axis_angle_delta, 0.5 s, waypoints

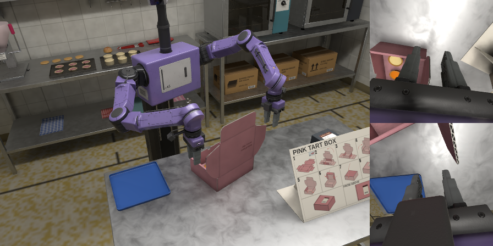R 585 -239 1065, -1 1 -100, 98 -19 -1, 38. L 623 187 1079, 0 0 -100, 100 0 0, 38. Base. Camera 1355 -784 1838, -70 47 -54, 59 81 -7

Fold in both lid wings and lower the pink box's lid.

right position: 3.8 -1.6 1.5; rotation: -0.01 -0.06 1.00 10.7
left position: 0.0 0.0 0.0; rotation: -0.36 0.43 0.83 0.1
base: 0.0 0.0 0.0
